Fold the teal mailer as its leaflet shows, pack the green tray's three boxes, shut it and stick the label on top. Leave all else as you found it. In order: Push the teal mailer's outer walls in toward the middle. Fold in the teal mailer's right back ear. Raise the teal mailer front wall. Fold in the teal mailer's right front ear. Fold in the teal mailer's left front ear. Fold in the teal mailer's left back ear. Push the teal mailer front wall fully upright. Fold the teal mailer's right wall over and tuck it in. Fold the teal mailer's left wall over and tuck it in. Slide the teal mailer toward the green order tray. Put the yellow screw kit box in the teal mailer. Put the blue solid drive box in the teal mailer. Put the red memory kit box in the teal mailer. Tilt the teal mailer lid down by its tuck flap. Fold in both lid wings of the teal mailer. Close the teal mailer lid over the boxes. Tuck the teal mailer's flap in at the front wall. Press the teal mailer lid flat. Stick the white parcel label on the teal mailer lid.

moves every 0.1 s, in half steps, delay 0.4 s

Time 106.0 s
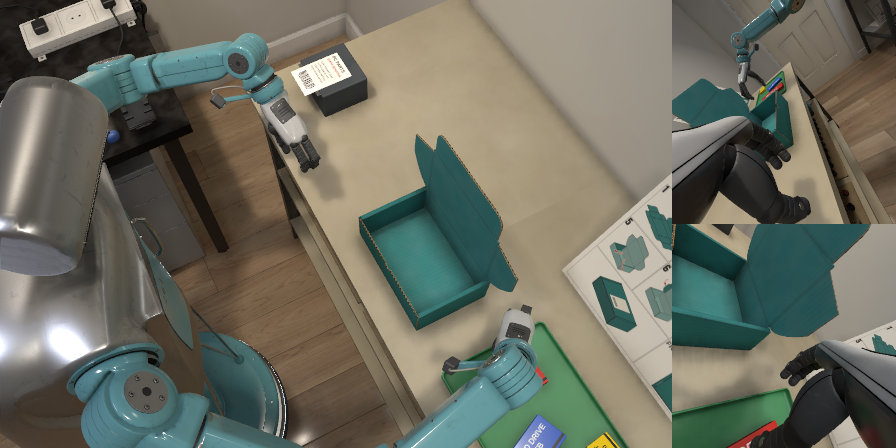C562 R550779335507600500541497591075t515502624i521592626m505592625e480736273 L457773432507599492434511574047t515484624i521422625m504422625e372747463

B509477501
B514464501
B516457500
B515458500
B512468501
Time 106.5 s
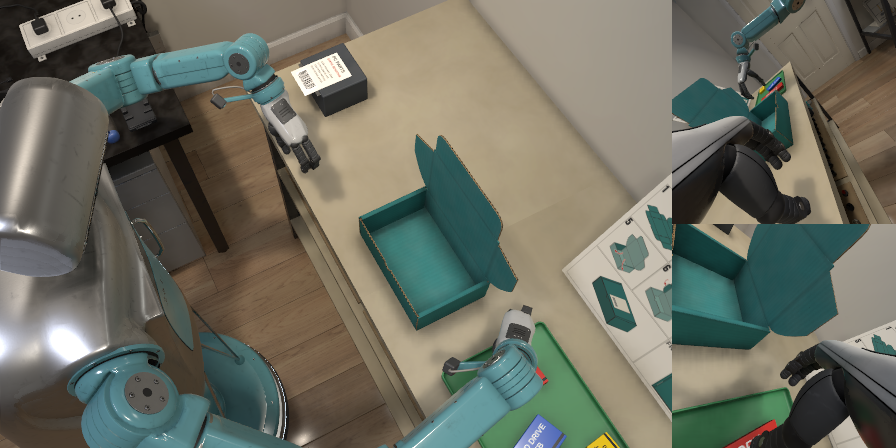C562 R551779335508600500540497591075t515502624i521592626m505592625e481736271 L458773432507599492434511574047t515484624i521422625m504422625e373747462

B506484501
hold
hold
hold
hold
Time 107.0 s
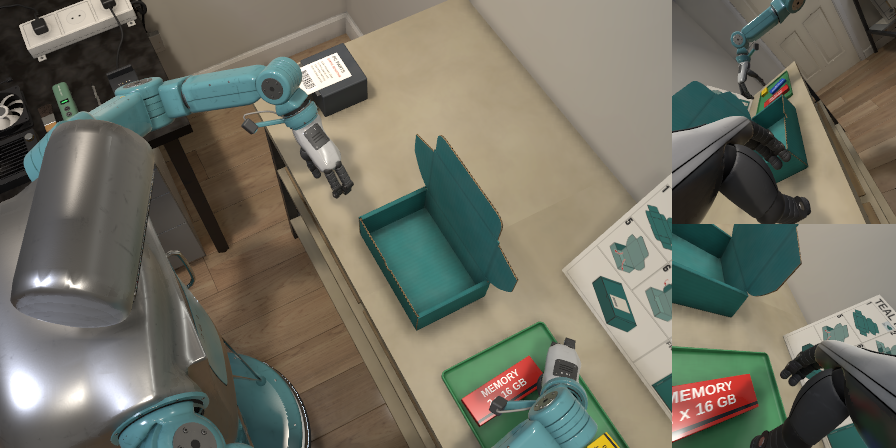C562 R567779319508600501540496591075t515502624i521592626m505592625e497736257 L474773416507599492433510574047t515484624i521422625m504422625e389747447

hold
hold
hold
hold
R515506482498512500500t500504500i500497500m500496500
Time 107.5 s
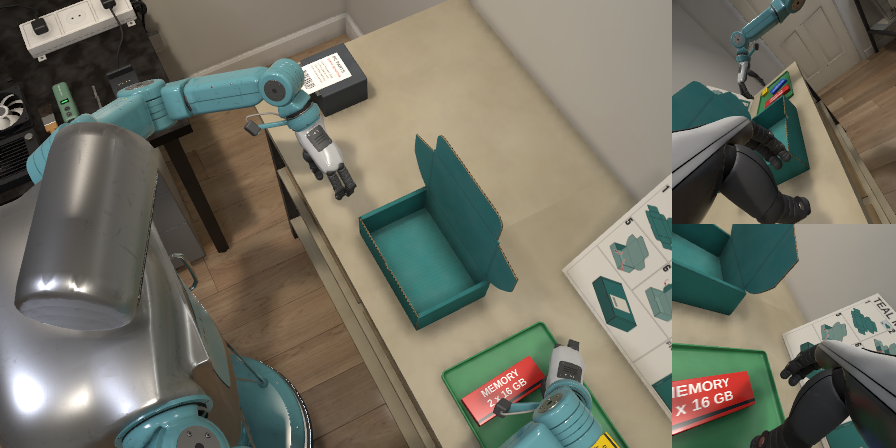C562 R567779319508600500540497592075t515502624i521592626m505592625e498736256 L474773416507599492433510574047t515484624i521422625m504422625e389747447

R527512464496526497500t500505500i500496500m500495500
R533514454494532497500t500505500
R533514454494532497500t500501500i500501500m499500500
R535514456495532495500t500507500i500496500m500498500
R535514456495532495500t500501500i500499500m500499500
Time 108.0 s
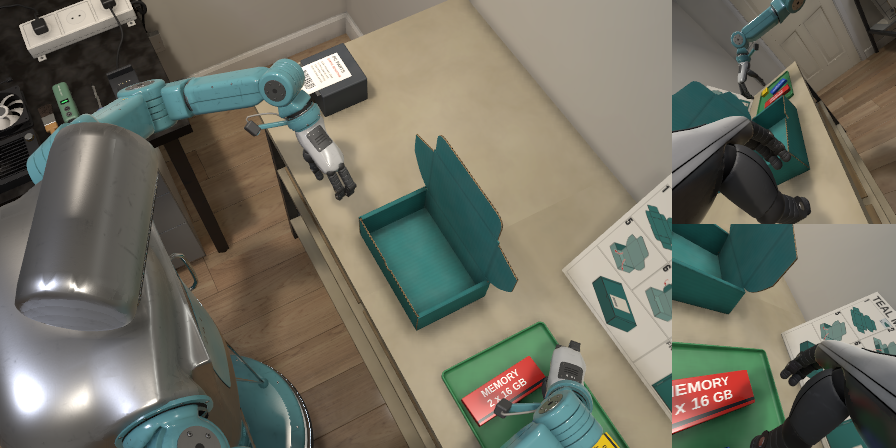C562 R568779318508600499543497590074t515502624i521591626m505591625e498736256 L474773416507599492433511574047t515484624i521422625m504422625e389747447

R535514454494532497500t500505500i500497500m500498500
R535514454494532497500t500498500
R535514456495532495500
R530512460495528495500
R518508474496518497500
